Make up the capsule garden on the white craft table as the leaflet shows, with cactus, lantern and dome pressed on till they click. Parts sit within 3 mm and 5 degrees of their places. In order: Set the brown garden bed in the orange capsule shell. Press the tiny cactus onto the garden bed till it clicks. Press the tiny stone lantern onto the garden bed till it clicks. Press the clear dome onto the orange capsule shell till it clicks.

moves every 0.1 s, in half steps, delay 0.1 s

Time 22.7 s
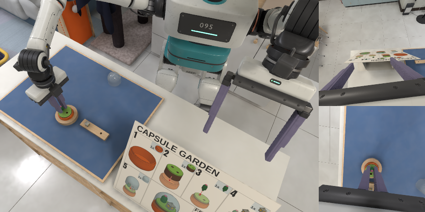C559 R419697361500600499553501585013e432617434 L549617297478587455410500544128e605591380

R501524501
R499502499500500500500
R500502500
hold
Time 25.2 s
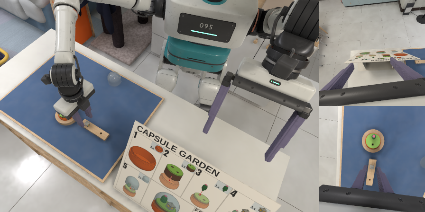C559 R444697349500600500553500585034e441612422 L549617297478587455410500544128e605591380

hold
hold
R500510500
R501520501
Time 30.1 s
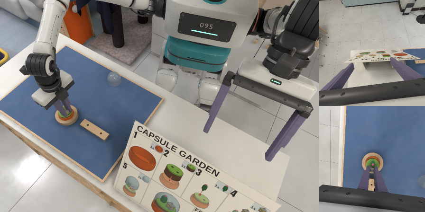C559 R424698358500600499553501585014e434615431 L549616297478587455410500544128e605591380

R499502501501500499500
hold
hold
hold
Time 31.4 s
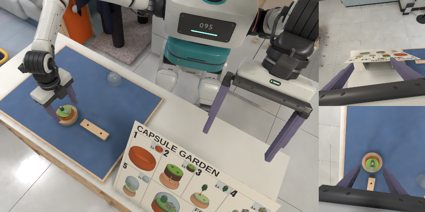C559 R425695358500600499553501585080e434615432 L549617297478587455410500544128e605591380

R538474546
R556488566
R567498577
R573502583
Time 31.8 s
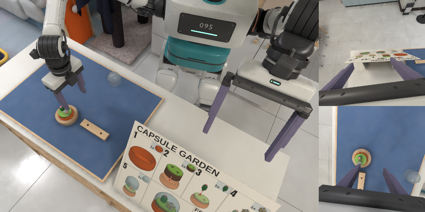C559 R434690370500600498553502585080e432611443 L549617297478587455410500545128e605591380

R574504584e482524569
R574506584e482532564
R573508586e485536558
R571508584e488540550
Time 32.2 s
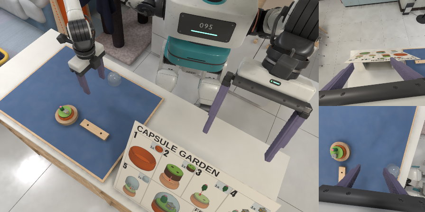C559 R450691388500600498553502585080e428616459 L549617297478587455410500545128e605591380

R564510575e489542537
R553512560e492538523
R531512539
R514510520
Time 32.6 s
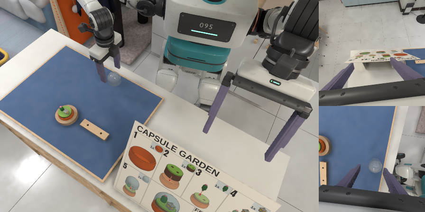C559 R463693403500600498553502585080e425625468 L549617297478587455410500544128e605591380

R504506507
hold
hold
hold
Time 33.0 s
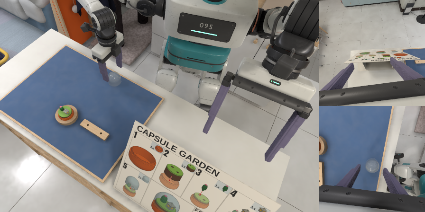C559 R464694404500600499553501585080e424628469 L549617297478587455410500544128e605591380

R501516499
R503534500
R501544501
R501546501
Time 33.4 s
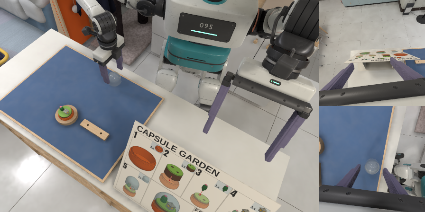C559 R464699404500600499553500585080e424628469 L549617297478587455410500544128e605591380

R501540501
R501530501
R500516500
R500506500
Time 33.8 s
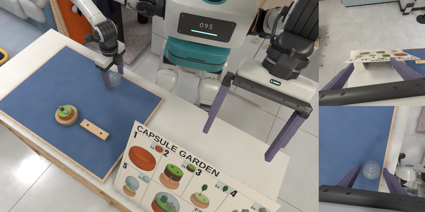C559 R464707405500600499553500585080e423631468 L549617297478587455410500544128e605591380

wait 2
R500500500500500500460
R500500500500500500460
R500500500500500500460
hold
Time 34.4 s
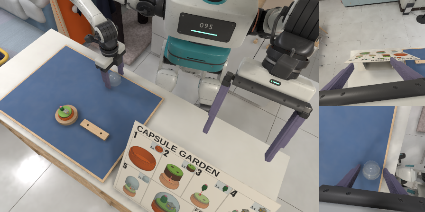C559 R464708405500600499553501585080e423632468 L549617297478587455410500544128e605591380

R500500500500500500460
R500500500500500500490
R499498499500500500490
R499490499500500500490
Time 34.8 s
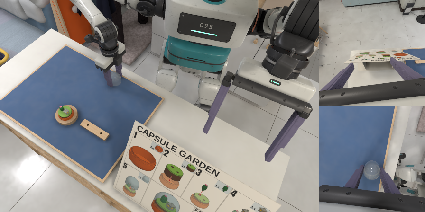C559 R464707405500600499553501585055e423632468 L549617297478587455410500544128e605591380

R496482496500500500490
R484472482
R469464466
R452466449
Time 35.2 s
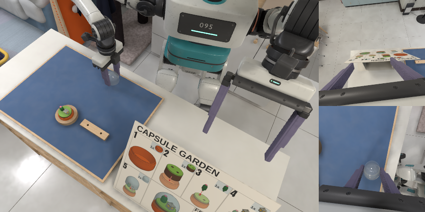C559 R462703402500600499553501585055e424629468 L549617297478587455410500544128e605591380

R437470435
R432472430
R432472427
R430472428
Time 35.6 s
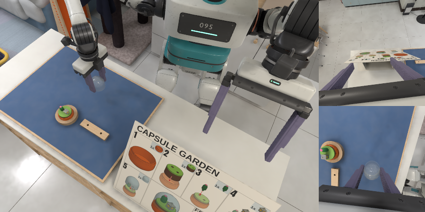C559 R448696388501600500553500585055e426619461 L549617297478587455410500544128e605591380

R429472427
R430474428
R433478428
R437486435
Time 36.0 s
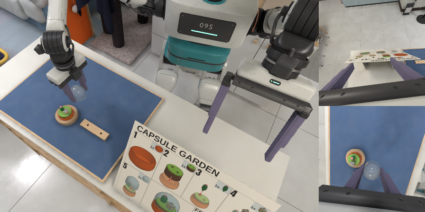C559 R433690372501600500553500585055e430612448 L549617297478587455410500544128e605591380

R446496444
R460508461
R474520475
R486530489
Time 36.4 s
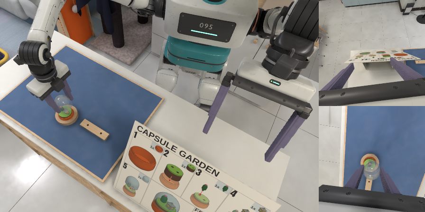C559 R423690361501600499553500585055e434612435 L549617297478587455410500544128e605591380

R494534497
R499528501
R500516500
R500506500
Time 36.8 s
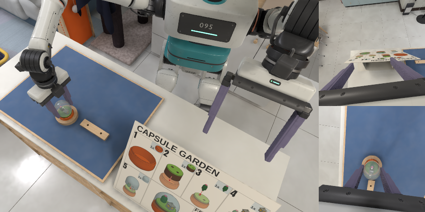C559 R422696360500600499553501585056e433614433 L549617297478587455410500544128e605591380

hold
hold
R499502501499500499500
R499506501497500494500
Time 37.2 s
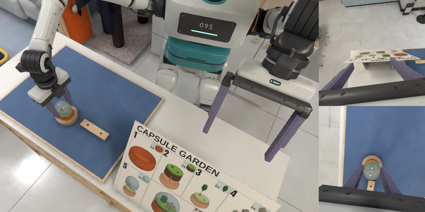C559 R422697360500600499553501585057e433614433 L549617297478587455410500544128e605591380

R499508501496500493500
R499510501494500492500
R499510501493500487500
R497508500494500489500
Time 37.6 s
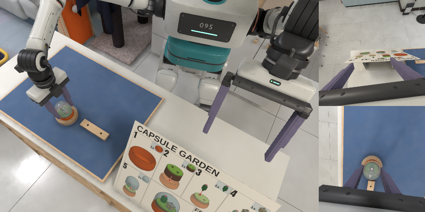C559 R421699360507600495553501585057e432617435 L549617297478587455410500544128e605591380

R500506500497500494500
R501504499
R501502499
R503502500
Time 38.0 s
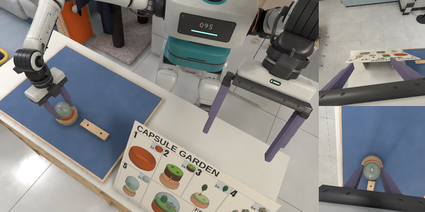C559 R421700360511599493553500585057e430619437 L549617297478587455410500544128e605591380

R504502499500500503500
R501502499501500504500e500502497
R501502499504500507500
R500502500506500508500
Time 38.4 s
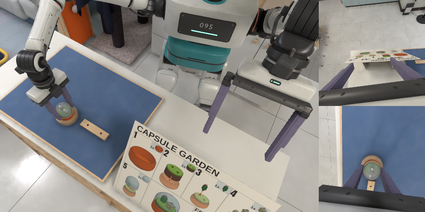C559 R422700360508599494553501585057e430619436 L549617297478587455410500544128e605591380

R500504500506500508500
R500504500506500508500
R500506500504500507500
R500508500503500503500
